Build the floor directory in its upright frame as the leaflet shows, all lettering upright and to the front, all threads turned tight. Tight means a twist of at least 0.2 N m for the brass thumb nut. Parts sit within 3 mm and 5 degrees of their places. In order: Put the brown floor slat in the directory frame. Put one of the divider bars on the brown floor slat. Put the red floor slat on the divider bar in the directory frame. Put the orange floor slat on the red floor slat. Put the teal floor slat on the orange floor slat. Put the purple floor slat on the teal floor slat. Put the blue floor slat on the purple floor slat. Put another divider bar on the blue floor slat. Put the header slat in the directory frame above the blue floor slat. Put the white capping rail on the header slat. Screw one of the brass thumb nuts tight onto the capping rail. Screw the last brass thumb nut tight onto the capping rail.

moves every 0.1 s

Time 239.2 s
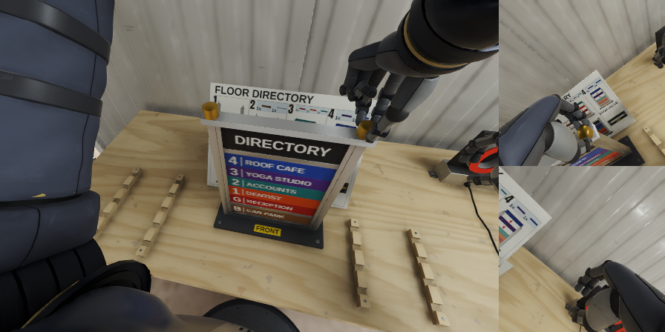C549 R607578313519591536517461590024t515527624i524566625m507567625r490540567l479539559e634547203 L541547307500600500480500402017t515467624i524436625m506434625r490460564l479461558e463497316 E523550

Lr500500497l501499497
L499500499i497519493r500500497
Lr500500497l500500498
Lr500500497l500500498
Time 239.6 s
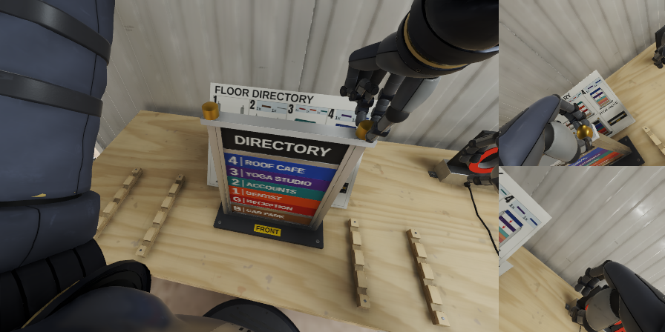C549 R607578313519591536517461590024t515527624i524566625m507567625r490540567l479539559e634547203 L542547307500600500480500402017t515466624i524436626m505434625r490460561l479460555e463497316 E523550

hold
Lr500499497l500499498
hold
L499501500
Lr499499499l500499498
hold
